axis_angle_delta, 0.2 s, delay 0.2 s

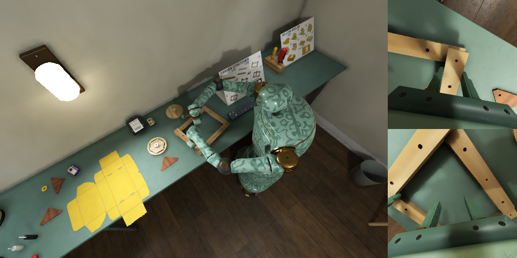R 561 -181 854, 0 0 -100, 23 -97 0, 55. L 580 -13 821, 1 2 -100, 75 66 2, 39. Base. Camera 519 534 1999, 5 -51 -86, -99 6 -9

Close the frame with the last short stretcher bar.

right position: 0.0 0.0 0.0
left position: 0.1 0.0 -0.7; rotation: -0.56 -0.59 0.58 0.4; gripper: 0.0
